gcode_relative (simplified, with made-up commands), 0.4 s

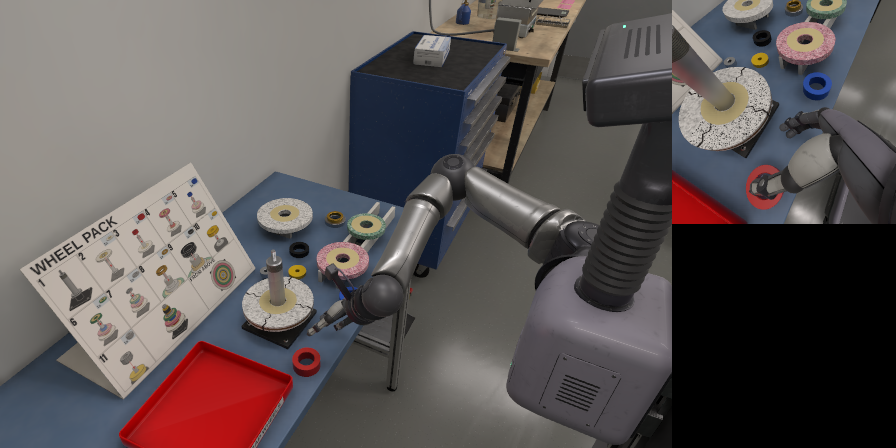R 482 -12 76, 64 43 -64, 11 -87 -48, 68, tips 13 -1 105, 20 80 106, 5 80 105, -9 34 55. Base. Camera 140 557 806, 38 -71 -59, -88 -47 0

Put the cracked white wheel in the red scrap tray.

G91 G1 X-3.6 Y-31.7 Z8.0 A21.3 B0.5 C-13.0 S68.5
